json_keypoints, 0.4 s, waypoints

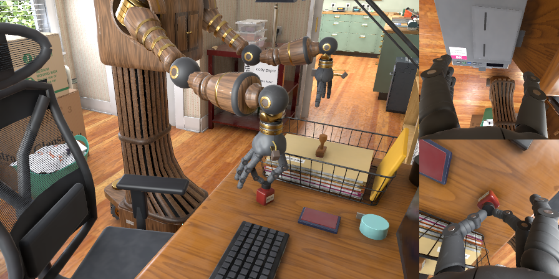R 680 -478 76, 0 -2 -100, -85 -53 1, 8, tips 0 -13 141, 23 78 145, 0 13 144, -23 78 145. L 696 239 110, 0 0 -100, 0 -100 0, 126, tips 0 76 145, 23 -74 147, 0 -74 147, -23 -74 147. Camera 906 -1274 572, -41 81 -42, 89 45 0
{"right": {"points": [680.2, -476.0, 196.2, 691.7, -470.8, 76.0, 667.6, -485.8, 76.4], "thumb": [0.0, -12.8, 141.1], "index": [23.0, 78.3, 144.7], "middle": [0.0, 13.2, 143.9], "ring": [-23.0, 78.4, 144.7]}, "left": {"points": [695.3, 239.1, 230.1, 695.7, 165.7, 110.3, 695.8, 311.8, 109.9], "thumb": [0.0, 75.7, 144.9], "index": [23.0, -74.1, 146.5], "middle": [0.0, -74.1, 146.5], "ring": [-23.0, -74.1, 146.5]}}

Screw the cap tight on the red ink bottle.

{"right": {"points": [681.8, -476.9, 187.7, 687.5, -473.5, 67.5, 670.4, -483.9, 68.0], "thumb": [0.0, -0.8, 137.1], "index": [23.0, 78.4, 144.6], "middle": [0.0, -12.7, 131.9], "ring": [-23.0, 78.4, 144.5]}, "left": {"points": [698.6, 236.8, 228.0, 698.5, 163.8, 107.9, 698.6, 309.9, 108.0]}}
